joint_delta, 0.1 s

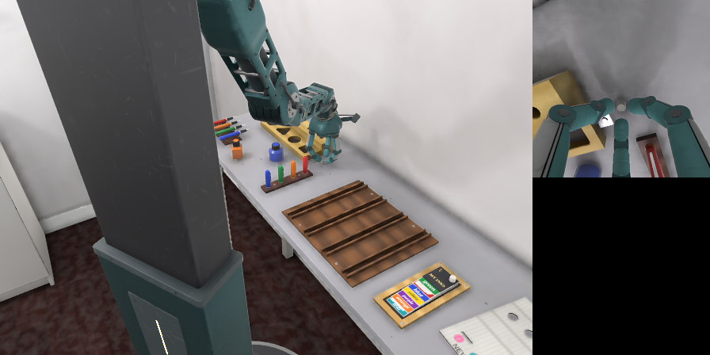R joints -3 24 52 9 -35 167, 566 37 22, 2 0 -100, -98 -19 -2, 20, tips 0 -18 152, 16 9 152, -15 9 152. Torso joints 821. Base. Camera -450 -433 752, 67 46 -58, 53 -85 -5

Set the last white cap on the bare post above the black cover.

R502523437509529489501t500500500i500500500m500500501 B500500500
